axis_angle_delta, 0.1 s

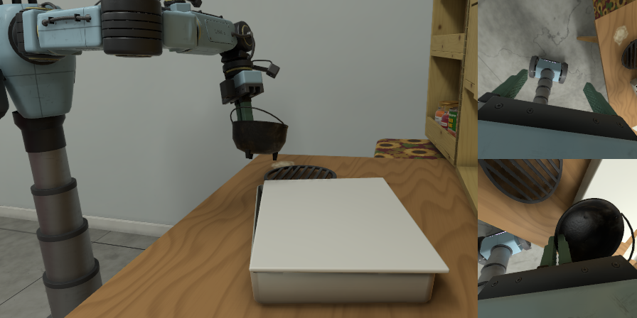R 368 -483 1073, -10 -31 -95, 0 -95 31, 6. L 420 -44 1268, 0 0 -100, 0 -100 0, 110. Camera -91 -1210 1248, 49 83 -27, 85 -53 -7

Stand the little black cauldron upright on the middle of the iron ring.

right position: 5.2 1.5 0.4; rotation: 0.22 -0.64 -0.73 9.0; gripper: 0.0
left position: 0.0 0.0 0.1
